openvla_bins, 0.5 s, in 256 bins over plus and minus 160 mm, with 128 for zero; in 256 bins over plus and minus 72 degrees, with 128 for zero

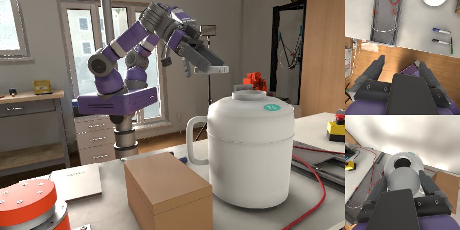R 104 -133 595, 69 66 -29, -54 21 -81, 87. L 118 -187 1021, 20 98 -9, -90 15 -42, 94. Camera 1134, -5 -97 -22

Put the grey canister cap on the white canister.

182 130 94 128 123 127 203 128 128 128 128 128 128 255
